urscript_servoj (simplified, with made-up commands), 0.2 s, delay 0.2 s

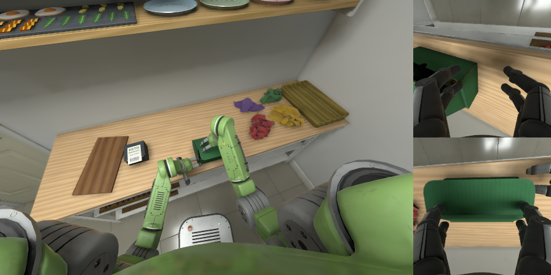R joints -14 -18 50 90 127 134 44, 486 -108 1021, 28 1 -96, -15 99 -3, 126, tips 18 -74 147, 18 75 146, -18 74 147, -18 -74 146. L joints -18 -19 11 115 163 95 92, 423 37 923, 38 -33 -87, -14 90 -40, 74, tips 18 45 147, 18 -45 147, -18 -45 147, -18 45 146. Torso joints 830. Base. Camera 101 -9 1665, 56 -7 -82, -13 -99 0
right: servoj([-0.2490, -0.3076, 0.8666, 1.5654, 2.2136, 2.3422, 0.7691])
right: rq_move(0)
right: set_thumb([0.018, -0.074, 0.147])
right: set_index([0.018, 0.075, 0.146])
right: set_middle([-0.018, 0.074, 0.147])
right: set_ring([-0.018, -0.074, 0.146])
left: servoj([-0.3078, -0.3334, 0.1992, 2.0030, 2.8442, 1.6568, 1.6136])
left: rq_move(105)
left: set_thumb([0.018, 0.045, 0.147])
left: set_index([0.018, -0.045, 0.147])
left: set_middle([-0.018, -0.045, 0.147])
left: set_ring([-0.018, 0.045, 0.146])
set_torso([0.830])
set_base([0.000, 0.000, 0.0000])

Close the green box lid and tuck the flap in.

right: servoj([-0.2539, -0.3446, 0.8184, 1.6558, 2.2630, 2.2525, 0.8316])
right: set_thumb([0.018, -0.074, 0.146])
right: set_index([0.018, 0.074, 0.146])
left: servoj([-0.3186, -0.3219, 0.1986, 1.9842, 2.8189, 1.6741, 1.6169])
left: rq_move(104)
left: set_middle([-0.018, -0.035, 0.148])
left: set_ring([-0.018, 0.046, 0.146])
set_base([0.000, 0.000, -0.0005])
